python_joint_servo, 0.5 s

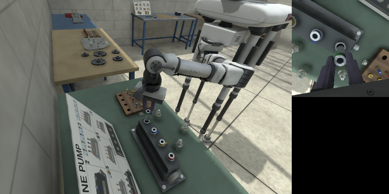R joints -56 101 81 83 80 100 116, 792 131 184, 0 1 -100, 57 -82 -1, 21. Torso joints 584. Base. Camera 1063 439 596, -49 -60 -64, -81 58 8
arm.servo_j([-0.975, 1.768, 1.420, 1.454, 1.396, 1.745, 2.031])
arm.gripper.move(0.021)
torso.move(0.584)
base.move(0.000, 0.000, 0.000)

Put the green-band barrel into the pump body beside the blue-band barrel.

arm.servo_j([-0.986, 1.699, 1.451, 1.495, 1.457, 1.703, 2.016])
arm.gripper.move(0.011)
